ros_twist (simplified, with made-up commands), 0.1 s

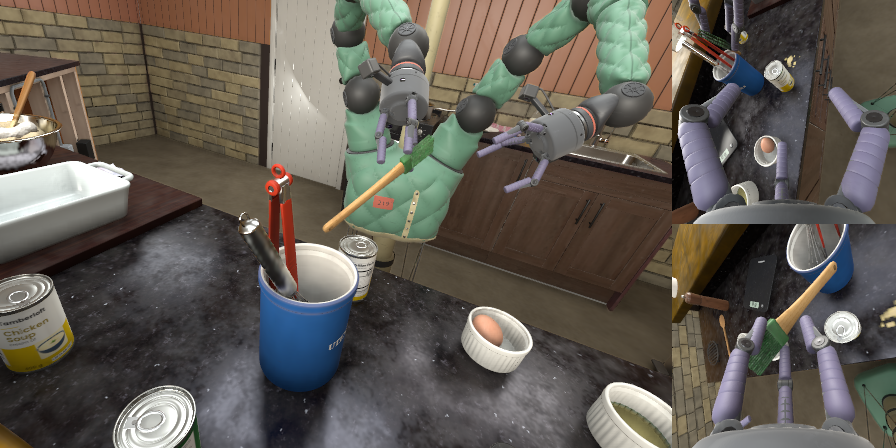R 618 -66 292, 77 7 -64, -11 -97 -23, 45. L 507 115 280, 21 -82 -53, -98 -20 -7, 102. Camera 1132 -109 433, -87 -7 -49, -15 98 13

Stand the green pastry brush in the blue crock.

right_twist: {linear: {x: 0.069, y: -0.064, z: 0.065}, angular: {x: 0.54, y: 0.06, z: -0.48}}
right_gripper: {position: 0.005}
left_twist: {linear: {x: 0.000, y: 0.000, z: 0.000}, angular: {x: 0.00, y: 0.00, z: 0.00}}
left_gripper: {position: 0.102}
